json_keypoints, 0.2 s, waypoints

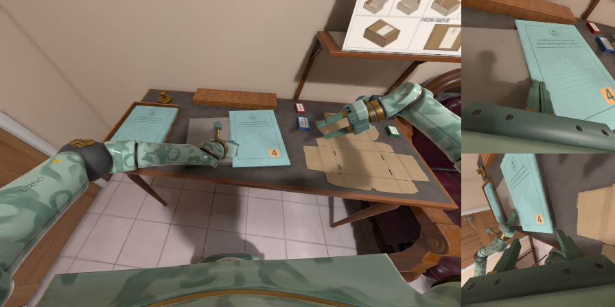R 524 -363 168, 11 74 -67, -6 -67 -74, 70. L 581 -29 49, 70 -38 -60, -43 -90 7, 1. Base. Head -3 54. Camera 151 -4 572, 58 -3 -81, -5 -100 0
{"right": {"points": [510.6, -451.7, 248.5, 526.7, -333.5, 201.7, 521.3, -393.5, 134.9]}, "left": {"points": [496.7, 16.0, 121.8, 576.6, -38.4, 49.9, 585.3, -19.9, 48.5]}, "base": [0.0, 0.0, 0.000], "head": [-0.051, 0.949]}

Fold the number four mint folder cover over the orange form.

{"right": {"points": [510.7, -452.0, 249.0, 526.4, -333.7, 202.5, 521.2, -393.5, 135.5]}, "left": {"points": [479.4, 3.4, 140.7, 561.8, -42.2, 65.2, 572.8, -19.3, 67.7]}, "base": [0.2, 0.0, 0.000], "head": [-0.054, 0.947]}
